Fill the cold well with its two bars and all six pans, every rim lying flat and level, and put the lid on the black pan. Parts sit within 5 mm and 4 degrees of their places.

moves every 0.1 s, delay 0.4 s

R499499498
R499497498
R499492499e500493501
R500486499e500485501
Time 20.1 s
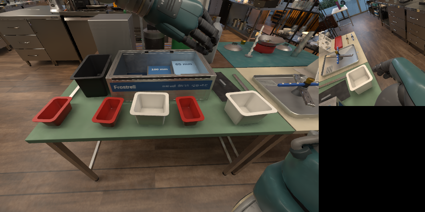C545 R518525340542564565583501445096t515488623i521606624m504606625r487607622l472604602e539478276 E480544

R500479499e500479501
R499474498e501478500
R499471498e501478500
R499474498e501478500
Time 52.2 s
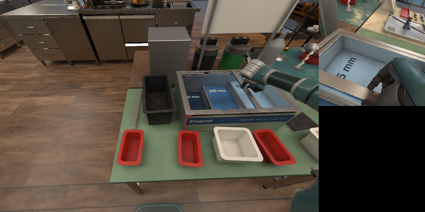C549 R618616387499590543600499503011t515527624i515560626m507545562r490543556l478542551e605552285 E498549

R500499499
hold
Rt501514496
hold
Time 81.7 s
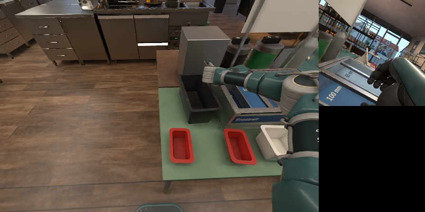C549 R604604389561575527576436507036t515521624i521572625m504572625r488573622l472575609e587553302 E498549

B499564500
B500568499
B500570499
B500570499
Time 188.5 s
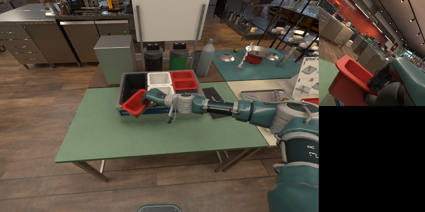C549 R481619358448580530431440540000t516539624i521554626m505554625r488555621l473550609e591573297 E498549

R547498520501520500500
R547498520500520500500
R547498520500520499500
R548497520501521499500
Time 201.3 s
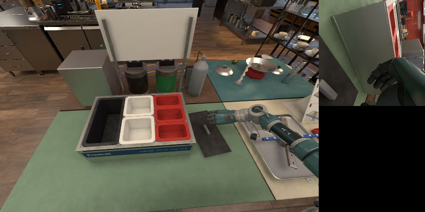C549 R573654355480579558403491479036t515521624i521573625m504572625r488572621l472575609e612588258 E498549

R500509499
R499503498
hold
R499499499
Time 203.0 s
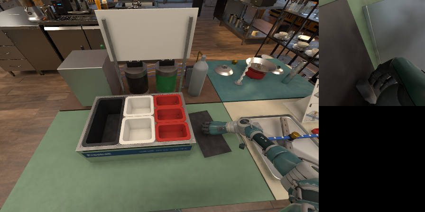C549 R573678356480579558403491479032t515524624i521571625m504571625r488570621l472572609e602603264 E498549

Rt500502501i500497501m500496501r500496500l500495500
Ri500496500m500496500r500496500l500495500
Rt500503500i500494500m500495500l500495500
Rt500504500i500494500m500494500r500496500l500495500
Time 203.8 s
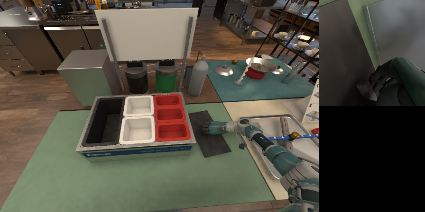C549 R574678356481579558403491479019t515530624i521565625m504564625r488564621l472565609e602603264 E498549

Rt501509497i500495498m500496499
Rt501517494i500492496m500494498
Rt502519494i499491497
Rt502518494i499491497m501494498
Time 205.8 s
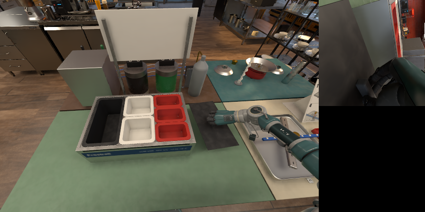C549 R573649356482579559402492481011t516535624i521561626m505561626r488556621l472557609e613587258 E498549

R445479498500501499500
R441489498501501500500
R439496498501502500500
R439500498
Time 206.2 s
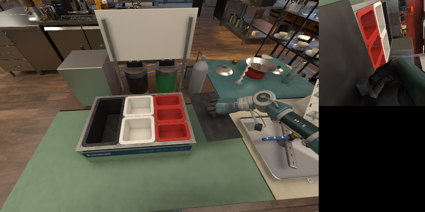C549 R566628356484579559402493483011t516535624i521561626m505561626r488556621l472557609e617578256 E498549

R439501497500501500500
R439502497500501500500
R439501497t500516494i499489496m500493497
R439502497500501500500
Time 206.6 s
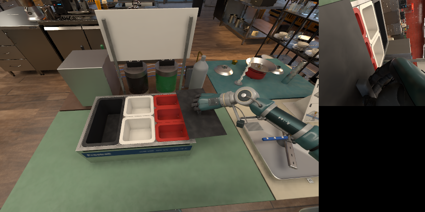C549 R547622355486579559401494485011t516535624i521561626m505561626r488556621l472557609e614579262 E498549

R439502497
R439502497501501499500
R439501497501502499500e463518530
R439501497e460517528
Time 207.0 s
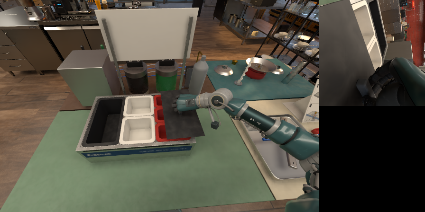C549 R520624355487579559401494486011t516535624i521561626m504561626r488556621l472557609e607586273 E498549

R439502497500501500500e456517526
R440502497500501500500e453516524
R440502497e451514522
R440502497501501500500e449512519
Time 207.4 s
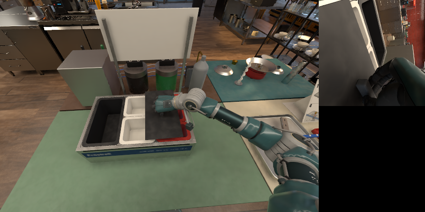C549 R496625354489579560401495488011t516535624i521560626m504561626r488556621l472557609e593594286 E498549

R439502496501501499500e446510516
R440502496e445507514
R440502497500501500500e445505511
R441502497500501500500e445502509
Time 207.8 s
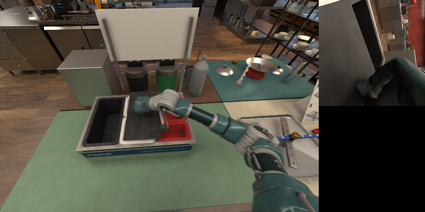C549 R472626353490580560401495490011t516535624i521560626m504561626r488556621l472557609e574600296 E498549

R444501497501501500500e447500506
R450501497501501500500e452498503
R462501498e463497501
R474500498
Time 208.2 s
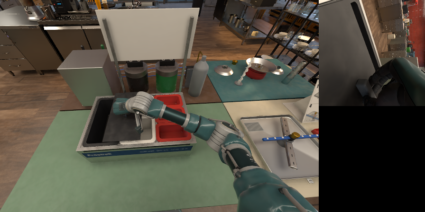C549 R449627352492580560400496492011t516535624i521560626m504561626r488556621l472557609e553604301 E498549

R488500498500500500500
hold
R501499499
hold
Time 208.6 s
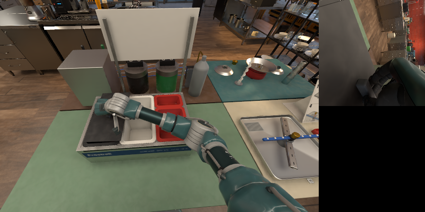C549 R429628352493580560400497493011t516535624i521560626m504561625r488556621l472557609e534603303 E498549

hold
hold
hold
R501499499
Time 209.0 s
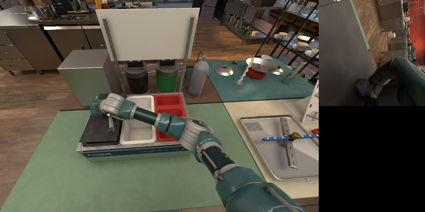C549 R426628352493580560400497493011t516535624i521560626m504561625r488556621l472557609e531603303 E498549

hold
hold
hold
R501503496500499499500
R501507494500497498500
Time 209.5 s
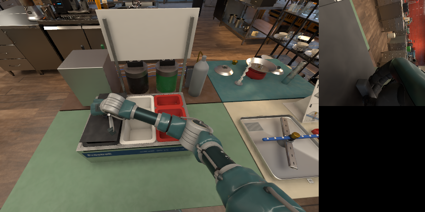C549 R426628352493580560400497493011t516535624i521560626m504561625r488556621l472557609e531603303 E498549

R501509492499497497500t499515495
R501508493499497497500
hold
hold
R500499499
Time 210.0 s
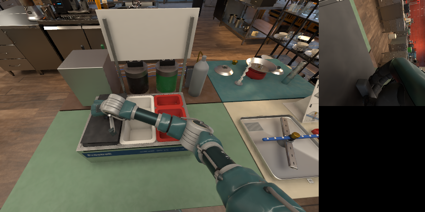C549 R426630351493580559400498491011t516535624i521560626m504561625r488556621l472557609e531603303 E498549

hold
hold
R500500498
R500503498
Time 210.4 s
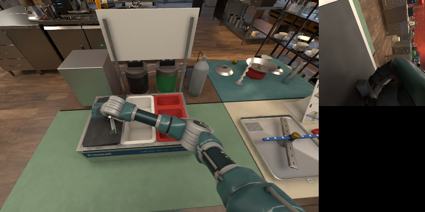C549 R426632349494581559401500489011t515535624i521560625m504561625r488556621l472557609e531603303 E498549

R499504499
R499505499
R497503499
R496502500
R494500501501500500500e496496502
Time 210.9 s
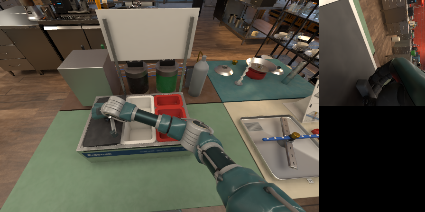C549 R426633349494581559401500489011t515535624i521560625m504561625r488556621l472557609e531604302 E498549

R494499501e496492505
R495500500501499500500e498492505
R497500500501500501500e500493505
R498500500501500502500
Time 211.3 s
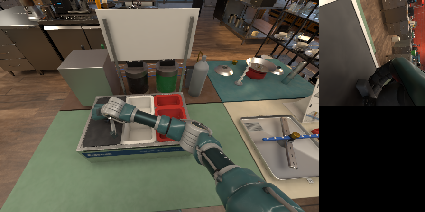C549 R426634350494581559401500489011t515534624i521560625m504561625r488556621l472557609e530604302 E498549

R500500499500500502500
R501501498500499502500e502507495
R501501498500500502500e502507495
R501501498500500502500
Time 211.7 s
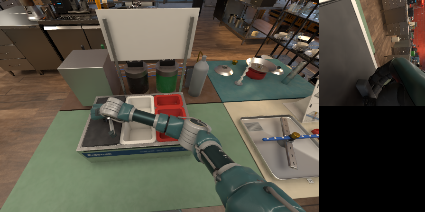C549 R424635350493580559401500489011t515534624i521560625m504560625r488556621l472557609e530602304 E498549

R502500499500500502500
R502501498500500502500
R502502498500500502500
R502501497
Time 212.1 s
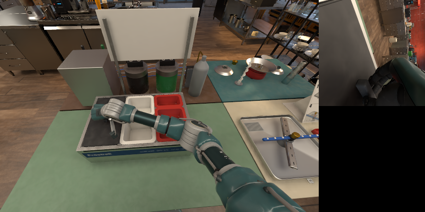C549 R424635350491580559401497489011t516534624i521560625m504560625r488556621l472557609e530604302 E498549

R502501498500500501500
hold
hold
R500499499
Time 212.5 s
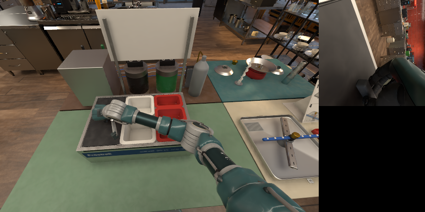C549 R424636350488580559401494489011t515534624i521560625m504561625r488556621l472557609e532605302 E498549

hold
Rt501516494
hold
hold
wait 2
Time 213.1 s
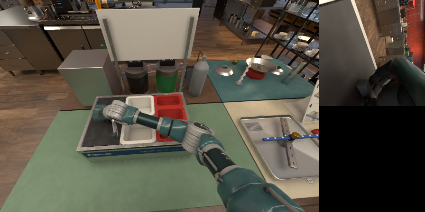C549 R425636350488580559401493489011t515534624i521560625m504561625r488556621l472557609e533605302 E498549

hold
Rt501515495
R500500499t500507498i500495499m500497499
R500501499t500499500i500501500m500501500
Rr500501500l500501500
Rt500499500i500502500m500502500r500502500l500502500
R500501499t500498500i500502500m500502500r500503500l500503500
Rt500497500i500503500m500503500r500504500l500504500
Rt500496500i500503500m500503500r500504500l500504500
Ri500503500
Ri500503500
hold
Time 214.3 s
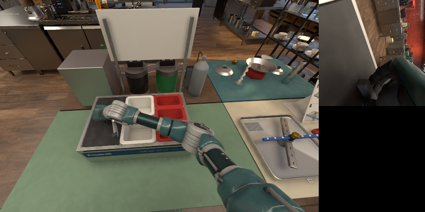C549 R425636350488580559401493489016t515532624i521563626m504563626r488558621l472560609e533605301 E498549

Ri500501500
Ri500499500
hold
hold
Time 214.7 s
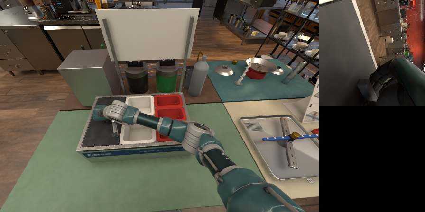C549 R425636350488580559401493489023t515529624i521566625m504566626r488561621l472563609e533605301 E498549

R499491499t500497500i500503500m500503500r500507500l500506500
R499481499t500491500i500509500m500509500r500513500l500511500
R500469496t500487500i500513500m500513500l500513501
R503465490t500489500r500512500l501512500e504488508
R508466476l500509500e510492506
R513470463l500505499e515499502
R517475453e516505498
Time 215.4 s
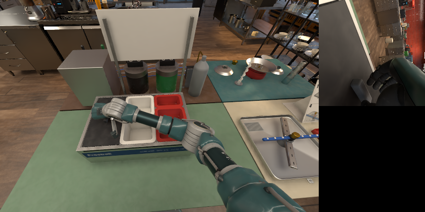C549 R425631350488579559401493489034t515523624i521572626m504572626r488570621l472571609e532604302 E498549

R518476451e514505497
R516479454e510503498
R514481460e507502499
R510486469e503501499
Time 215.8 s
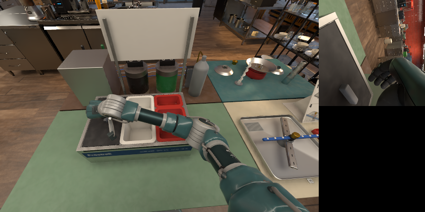C549 R429619339487579560401493488050t515515624i521579626m504579626r488579621l472581609e536602304 E498549

R506490479e502500500
R503496489
hold
hold
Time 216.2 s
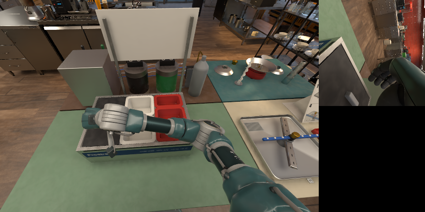C549 R435610322487579560401493488050t515514624i521579626m504579626r488579621l472582609e541603303 E498549

R499500499
hold
hold
hold
hold
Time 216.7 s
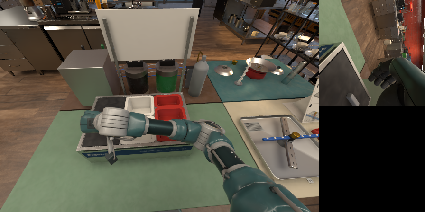C549 R437609319488579559401493488050t515514624i521579626m504579626r488579621l472582609e541603303 E498549

R498500498
hold
hold
hold
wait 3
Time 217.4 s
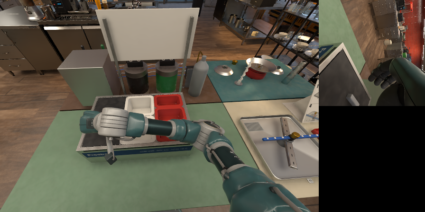C549 R436609318488579559401493488050t515514624i521579626m504579626r488579621l472582609e541603303 E498549

hold
hold
hold
hold
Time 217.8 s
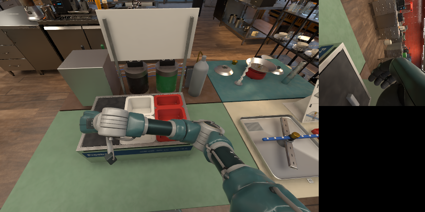C549 R436609318488580559401493488050t515514624i521579626m504579626r488579621l472582609e541604303 E498549

hold
hold
hold
hold
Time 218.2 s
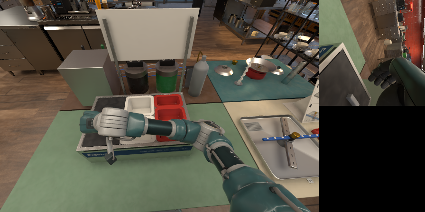C549 R436609318488580559401493488050t515514624i521579626m504579626r488579621l472582609e541604303 E498549

done
